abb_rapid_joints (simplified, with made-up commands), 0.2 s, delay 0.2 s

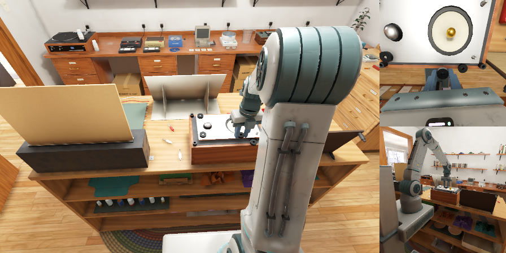R joints 0 19 -14 114 7 47 -24, 493 -87 190, 1 0 -100, 11 -99 0, 28. Torso joints 601. Base. Head -3 45. Camera 5 146 735, 71 -4 -71, -5 -100 0
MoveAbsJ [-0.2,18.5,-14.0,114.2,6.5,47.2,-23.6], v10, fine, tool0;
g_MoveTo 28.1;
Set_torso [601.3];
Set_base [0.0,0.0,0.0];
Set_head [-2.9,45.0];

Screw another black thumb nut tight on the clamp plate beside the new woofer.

MoveAbsJ [9.9,23.6,-4.2,104.2,2.4,51.7,-67.2], v300, fine, tool0;
g_MoveTo 0.3;
Set_base [0.1,0.0,0.0];
